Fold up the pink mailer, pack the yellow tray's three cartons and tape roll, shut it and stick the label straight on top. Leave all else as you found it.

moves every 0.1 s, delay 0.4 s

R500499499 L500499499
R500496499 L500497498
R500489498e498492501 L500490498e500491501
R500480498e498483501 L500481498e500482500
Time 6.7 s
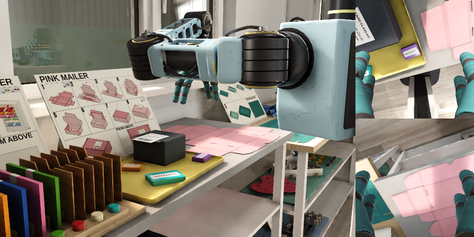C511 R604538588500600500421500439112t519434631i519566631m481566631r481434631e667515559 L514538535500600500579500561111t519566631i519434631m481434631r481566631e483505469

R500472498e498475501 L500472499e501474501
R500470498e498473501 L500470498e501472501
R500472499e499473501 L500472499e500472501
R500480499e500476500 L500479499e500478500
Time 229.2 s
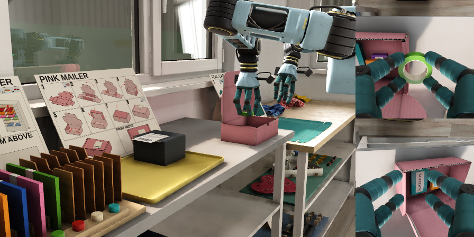C511 R601549613474591468452459422031t519477631i519524632m481523631r481477631e691495638 L561554571500600501443501418023t520520630i519480630m481480630r481520630e530480503

L513523541i502514496m502512496r502487496
L505529528i502514496m502512496r502487496
L501533516i502514495m502512496r502487496
L500532506502500500500i502514495m502512496r502487496e508517506
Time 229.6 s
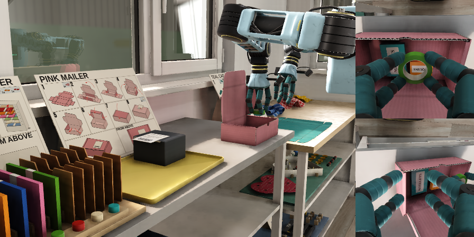C511 R601549613474591468452458422031t519477631i519524632m481523631r481477631e691495638 L575557593502600502442503418024t520520630i519480630m481480630r481520630e542485524

L500528502i502514495m502512496r502487496e506512504
L500524500i502513495m502512496r502487496e504512502
L500520500t498492498i502513495m502511496r502487496e504512502
L500513499i502513496m502511496r502487496e502508500
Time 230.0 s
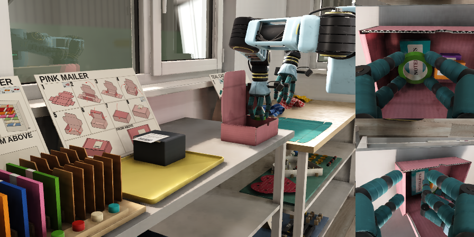C511 R601549613474591468452458422031t519477631i519524632m481523631r481477631e691495638 L578566605503600503442504419024t520520630i519480630m481480630r481520630e551493533

Li502513496m502512496r502487496
Li502513496m502512496r502487496
Li502514496m502512496r502487496
Li502514495m502512496r502487496
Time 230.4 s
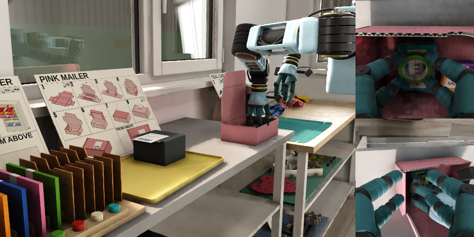C511 R601549613473591468452458422031t519477631i519524632m481523631r481477631e691495638 L577575606503600504442505419024t520520630i519480630m481480630r481520630e552497534

Li502514495m502512496r502487496
Li502514495m502512496r502487496
Li502513495m502511496r503487496
L500499498i503513495m503511496r503487496
Li503513495m503512496r503487495
Li503513495m503512496r503487495
Li503513496m503512496r503487496
Li503513496m503512496r503487496
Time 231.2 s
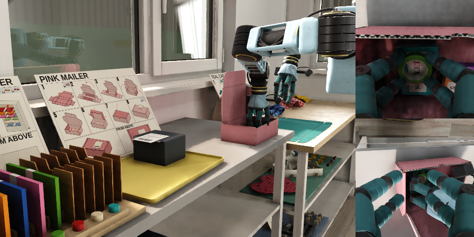C511 R601549613473591467452458423031t519477631i519524632m481523631r481477631e691495638 L577577606503600504442505419024t520520630i519480630m481480630r481520630e553498534

Li503513495m503512496r503487496
L500500499t499496499i501507498m501506498r501493498
Lt500501500i500501500m500501500r500500499
L500501498t500502500i500498500m500498500r500502500
Lt500504500i500496500m500496500r500504500
L501499498t499505500i500494500m500493500r500506500
L501496498t499506500i500494500m500493500r500507500
L502495498i500496500r500504500
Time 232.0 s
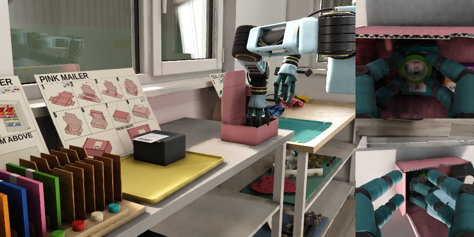C511 R601549613473591467452458423031t519477631i519524632m481523631r481477631e691495638 L577577606503600504442505419026t520521630i519479630m481480630r481521630e552498534

Lm500498501
Lr500500501
hold
hold
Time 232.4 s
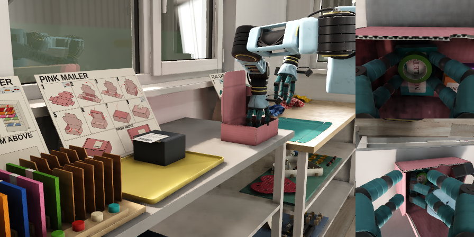C511 R601549613473591467452458423031t519477631i519524632m481523631r481477631e691495638 L577577605503600504442505419037t519527631i519473631m481474630r481527630e552498534

R500497499 L500498499i500500501
R500492499e500493500 L500492499e501493500
R500483499e500484500 L500483499e501484500
R501475498e500476500 L500474498e500475500
R501468498e500473500 L501468498e500472500
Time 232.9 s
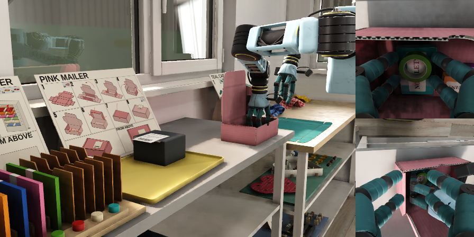C511 R601549613473591467452458423031t519477631i519524632m481523631r481477631e691495638 L578576605503600504442505419041t519529631i519471631m481472631r481528631e552497534

R501467498e500473500 L501468498e500472500
R500470499e499474500 L500470499e501473500
R500473499e499474500 L500473499e501474501
R500473499e499474500 L500473499e501474501
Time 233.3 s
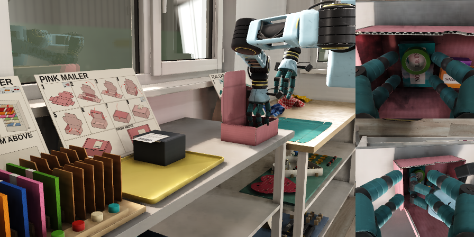C511 R601543613473591467452458423031t519477631i519524632m481523631r481477631e691490638 L577570605503600504442505419041t519529631i519471631m481472631r481528631e552493534

R500473498e499474500 L501473499e501474501
R501474498e499474500 L501474498e501475501
R501480498e499475500 L500479498e502477501
R500487499e499483500 L500487498
